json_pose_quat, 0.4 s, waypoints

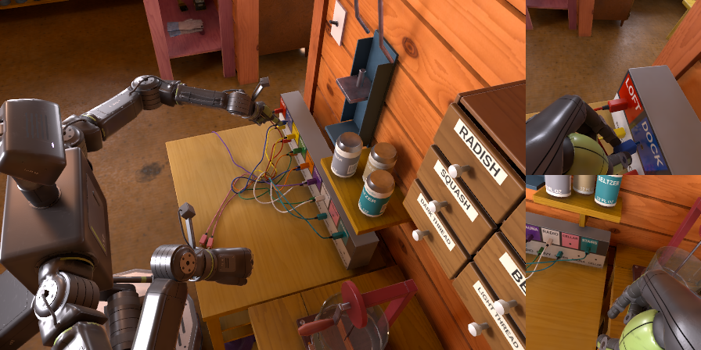R 395 -214 255, 9 36 -93, 97 -24 0, 12, tips 15 28 125, 15 65 125, 6 44 74, -10 41 66, -22 39 59. L 680 336 103, 67 -28 -69, -4 -94 34, 2, tips 21 -35 125, 16 -58 126, 7 -45 63, -10 -44 56, -22 -42 51. Base. Camera 321 -651 1125, 19 59 -78, 96 -29 1
{"right": {"position": [0.395, -0.214, 0.255], "rotation": [0.118, -0.772, -0.607, -0.150], "gripper": 0.012, "thumb": [0.015, 0.028, 0.125], "index": [0.015, 0.065, 0.125], "middle": [0.006, 0.044, 0.074], "ring": [-0.010, 0.041, 0.066], "little": [-0.022, 0.039, 0.059]}, "left": {"position": [0.680, 0.336, 0.103], "rotation": [0.168, 0.917, 0.045, 0.358], "gripper": 0.002, "thumb": [0.021, -0.035, 0.125], "index": [0.016, -0.058, 0.126], "middle": [0.007, -0.045, 0.063], "ring": [-0.010, -0.044, 0.056], "little": [-0.022, -0.042, 0.051]}, "base": [0.000, 0.000, 0.000]}

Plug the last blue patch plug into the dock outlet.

{"right": {"thumb": [0.015, 0.027, 0.125], "index": [0.014, 0.066, 0.125], "little": [-0.021, 0.039, 0.059]}, "left": {"position": [0.677, 0.335, 0.103], "rotation": [0.184, 0.914, 0.004, 0.361], "gripper": 0.000, "thumb": [0.018, -0.066, 0.111], "index": [0.022, -0.026, 0.110], "ring": [-0.010, -0.043, 0.056]}}
